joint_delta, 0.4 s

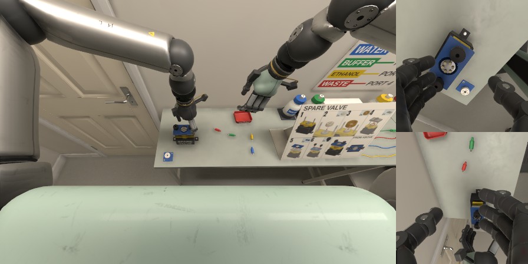R joints 105 55 -83 128 -84 12 -14, 468 -177 313, 20 24 -95, -98 3 -20, 47, tips 0 -35 145, 23 30 146, 0 30 146, -23 30 146. L joints 111 17 -112 115 -68 10 -144, 445 43 187, 2 0 -100, -87 -50 -2, 69, tips 0 44 145, 23 -42 147, 0 -42 147, -23 -42 147. Torso joints 870. Base. Head 0 60. Camera 123 -1 679, 50 0 -87, 0 -100 0

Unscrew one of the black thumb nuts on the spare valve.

R501499499498501501500478t500512498i500495499m500495499r500495499 L487489501478496509488500t500500500i500500500m500500500r500500500 E499499
